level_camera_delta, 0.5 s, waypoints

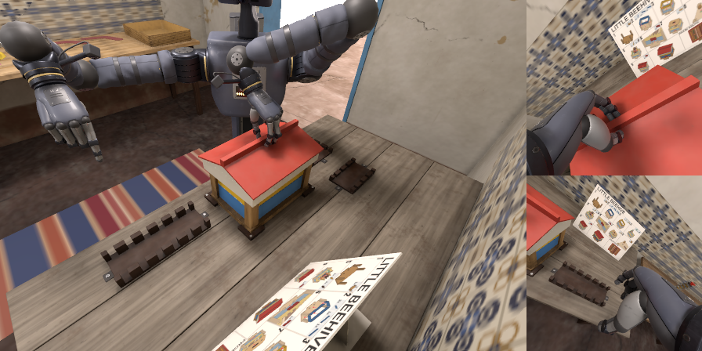R -381 338 454, 0 100 1, 65 1 -76, 54, tips 15 0 125, 15 94 125, 6 43 74, -10 40 66, -22 39 60. L 17 401 600, 1 100 -3, -75 3 66, 24, tips 14 -27 124, 23 -66 125, 7 -66 125, -10 -42 57, -22 -41 52. Base. Camera 635, 3 67 74, 100 -4 0

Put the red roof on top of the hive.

R500500500500500500499t500500500i500500500m500500500r500500499l501500499 L500491500500500500505t500503500i500497500m499498500r500501507l500501506 B500500500
